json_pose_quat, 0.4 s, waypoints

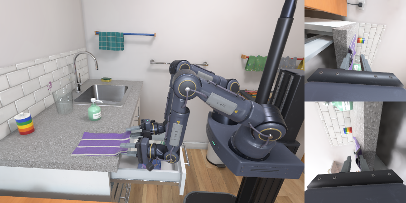R 618 8 940, 98 18 -11, -11 0 -99, 25. L 618 145 940, 98 -17 -11, 11 0 99, 31. Base. Camera 477 779 1451, 2 -92 -39, -100 -4 3
{"right": {"position": [0.618, 0.008, 0.940], "rotation": [0.519, -0.567, 0.481, -0.422], "gripper": 0.025}, "left": {"position": [0.618, 0.145, 0.940], "rotation": [0.515, 0.564, 0.485, 0.427], "gripper": 0.031}, "base": [0.000, 0.000, 0.000]}

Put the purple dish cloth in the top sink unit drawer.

{"right": {"position": [0.618, 0.009, 0.939], "rotation": [0.521, -0.565, 0.480, -0.423], "gripper": 0.020}, "left": {"position": [0.618, 0.145, 0.939], "rotation": [0.516, 0.563, 0.483, 0.429], "gripper": 0.021}}
